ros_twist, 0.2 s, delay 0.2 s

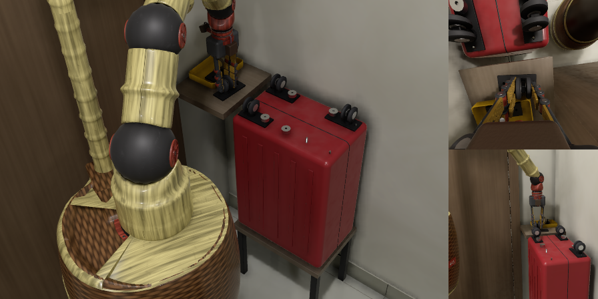R 438 565 42, 0 0 -100, -94 -35 0, 32. Camera -135 -844 1206, 26 67 -69, 91 -41 -5

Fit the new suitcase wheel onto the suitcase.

twist: {linear: {x: 0.010, y: -0.029, z: 0.203}, angular: {x: 0.01, y: 0.00, z: 0.13}}
gripper: {position: 0.000}
